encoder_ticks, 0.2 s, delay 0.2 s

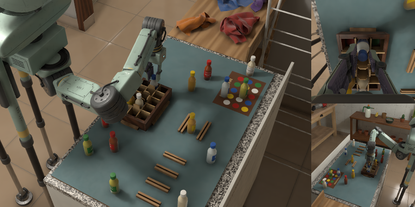R joints 24 109 -71 121 116 -95 12, 508 252 123, 0 0 -100, 100 0 0, 25. Torso joints 614. Base. Camera 1096 -781 1273, -33 58 -74, 87 49 0
2317,3285,1238,3424,3364,963,2180,25,614,0,0,2048

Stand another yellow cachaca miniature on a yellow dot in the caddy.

2317,3288,1244,3419,3370,958,2179,27,614,0,0,2048
